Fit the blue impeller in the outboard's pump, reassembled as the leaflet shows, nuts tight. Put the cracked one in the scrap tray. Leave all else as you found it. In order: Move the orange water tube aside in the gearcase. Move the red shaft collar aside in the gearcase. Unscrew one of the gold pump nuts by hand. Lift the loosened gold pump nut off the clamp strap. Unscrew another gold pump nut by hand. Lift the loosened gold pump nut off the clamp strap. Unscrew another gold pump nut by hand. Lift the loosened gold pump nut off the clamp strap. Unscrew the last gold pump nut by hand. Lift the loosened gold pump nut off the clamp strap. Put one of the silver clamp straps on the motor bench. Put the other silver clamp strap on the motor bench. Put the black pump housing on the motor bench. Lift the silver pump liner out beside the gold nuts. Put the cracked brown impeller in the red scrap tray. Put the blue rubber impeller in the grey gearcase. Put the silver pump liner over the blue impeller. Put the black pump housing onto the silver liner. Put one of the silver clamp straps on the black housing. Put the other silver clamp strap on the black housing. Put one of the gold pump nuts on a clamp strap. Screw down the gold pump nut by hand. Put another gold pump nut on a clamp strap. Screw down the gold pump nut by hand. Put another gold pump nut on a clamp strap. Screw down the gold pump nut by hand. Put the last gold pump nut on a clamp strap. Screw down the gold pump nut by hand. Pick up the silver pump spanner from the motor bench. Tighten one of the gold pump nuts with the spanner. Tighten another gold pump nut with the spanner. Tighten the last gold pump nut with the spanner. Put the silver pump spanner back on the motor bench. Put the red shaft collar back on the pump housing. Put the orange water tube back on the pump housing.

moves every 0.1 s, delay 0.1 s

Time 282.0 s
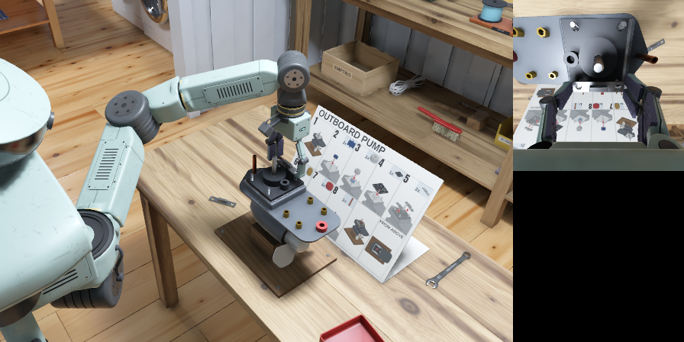C539 R520687488500600500439500579083e434649478

R500505500
R500506500
R500506500
R500505500
R500505500
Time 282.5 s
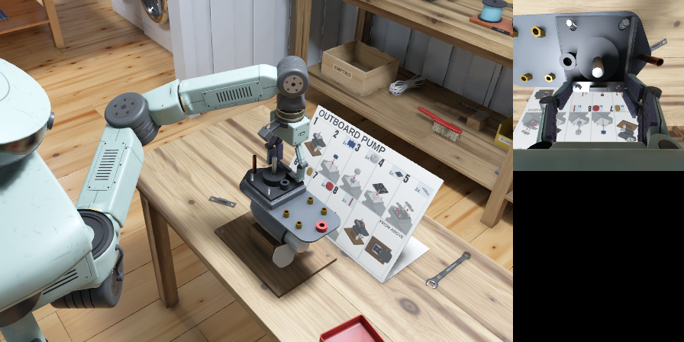C539 R520690488500600500439500579083e433651479

R500504500
R500502500
hold
hold
R500501500500500500510
hold
